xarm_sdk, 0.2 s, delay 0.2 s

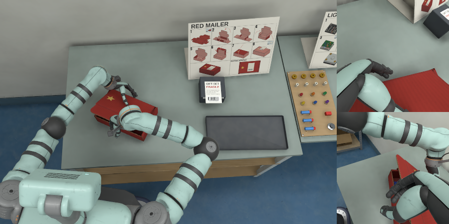R 395 -16 230, -44 10 -89, 75 59 -30, 16, tips 13 25 104, 18 53 105, 3 54 105. L 602 -25 100, -60 -58 -55, -76 20 62, 81, tips 14 7 103, 18 -89 104, 3 -90 105. Base. Camera 70 -272 1395, 36 5 -93, 15 -99 1
right.set_servo_cartesian([395.0, -15.8, 230.5, -161.4, -19.4, 121.9])
right.set_gripper_position(170)
right.move_thumb(13.0, 24.9, 104.1)
right.move_index(18.1, 53.5, 105.2)
right.move_middle(3.2, 53.7, 105.0)
left.set_servo_cartesian([602.2, -25.0, 99.5, 131.6, -34.0, -72.7])
left.set_gripper_position(850)
left.move_thumb(13.8, 6.7, 103.0)
left.move_index(17.7, -89.0, 104.3)
left.move_middle(3.3, -89.7, 104.9)
base.move(0.0, 0.0, 0.0)

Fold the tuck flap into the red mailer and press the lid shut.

right.set_servo_cartesian([394.1, 23.7, 228.7, -162.0, -19.8, 122.1])
right.set_gripper_position(174)
right.move_thumb(13.0, 24.6, 104.1)
right.move_index(18.1, 53.7, 105.2)
left.set_servo_cartesian([602.2, -24.5, 99.2, 131.8, -34.2, -72.9])
left.move_thumb(9.8, 4.7, 103.0)
left.move_index(17.5, -89.5, 104.0)
left.move_middle(3.3, -89.9, 104.8)
